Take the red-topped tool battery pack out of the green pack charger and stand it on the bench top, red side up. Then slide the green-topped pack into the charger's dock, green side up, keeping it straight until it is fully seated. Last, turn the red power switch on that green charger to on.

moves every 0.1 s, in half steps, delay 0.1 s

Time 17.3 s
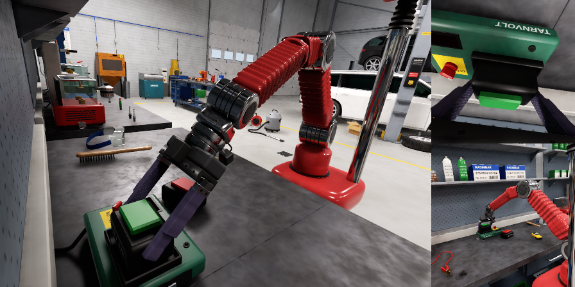C518 R471569324447573458561500421110

R501500501
hold
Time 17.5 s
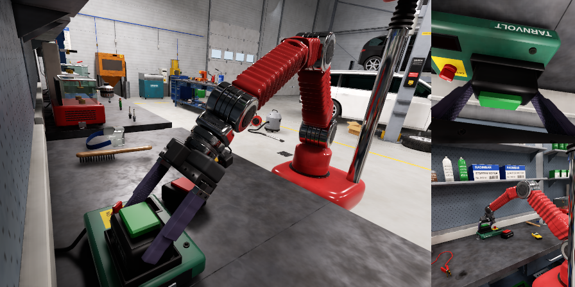C518 R471570324446573458561500421110

hold
R501494501500500500500
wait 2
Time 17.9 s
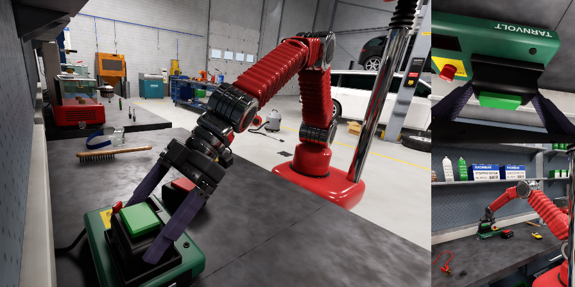C518 R471570324446573458562500421110

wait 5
R501498501500500500518
hold
hold
hold
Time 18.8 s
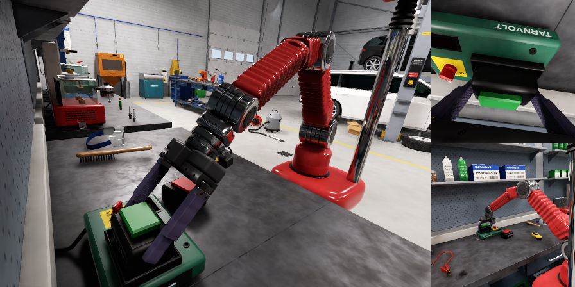C518 R471570324446573458562500421110

hold
R500498500
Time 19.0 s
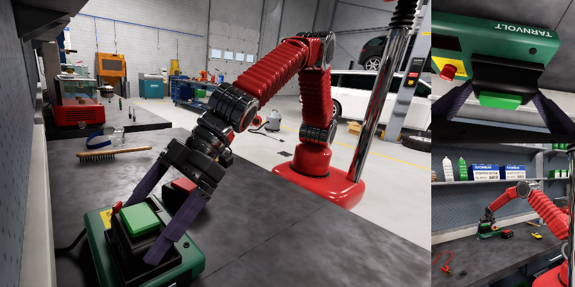C518 R471569324446573458562500421125

R501496501
R505486503
